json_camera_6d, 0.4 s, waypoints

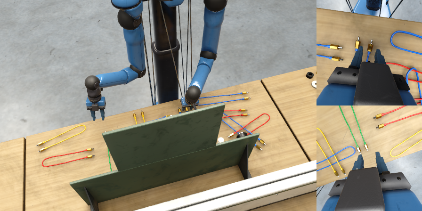R -326 65 1578, 2 80 60, -100 5 -3, 38. L 172 12 1721, -6 35 94, 98 -16 12, 38. Base. Camera 1473, -6 -57 -82
{"right": {"position": [-0.326, 0.065, 1.578], "rotation": [0.052, 0.596, -0.801, -0.998, 0.046, -0.031], "gripper": 0.038}, "left": {"position": [0.172, 0.012, 1.721], "rotation": [-0.187, -0.925, 0.331, 0.981, -0.155, 0.119], "gripper": 0.038}, "base": [0.000, 0.000, 0.000]}

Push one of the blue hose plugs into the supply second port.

{"right": {"position": [-0.326, 0.066, 1.578], "rotation": [0.052, 0.597, -0.801, -0.998, 0.046, -0.030], "gripper": 0.038}, "left": {"position": [0.174, 0.028, 1.746], "rotation": [-0.152, -0.957, 0.248, 0.988, -0.146, 0.043], "gripper": 0.029}, "base": [0.000, 0.000, 0.000]}
